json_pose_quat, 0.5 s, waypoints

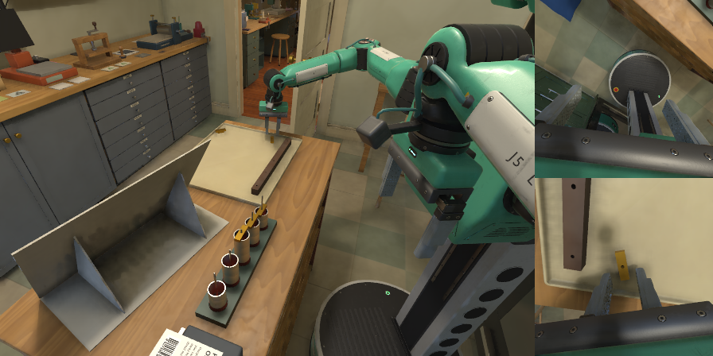R 442 -575 53, 0 0 -100, 100 -8 0, 32. L 332 207 330, 0 0 -100, 0 -100 0, 110. Base. Camera 556 487 614, -8 -80 -60, -100 7 3
{"right": {"position": [0.442, -0.575, 0.053], "rotation": [0.001, 0.734, 0.679, 0.002], "gripper": 0.032}, "left": {"position": [0.332, 0.207, 0.330], "rotation": [0.002, -1.000, 0.000, 0.001], "gripper": 0.110}, "base": [0.000, 0.000, 0.000]}

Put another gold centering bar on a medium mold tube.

{"right": {"position": [0.442, -0.570, 0.025], "rotation": [0.001, 0.734, 0.680, 0.002]}, "left": {"rotation": [0.001, -1.000, 0.000, 0.001]}}
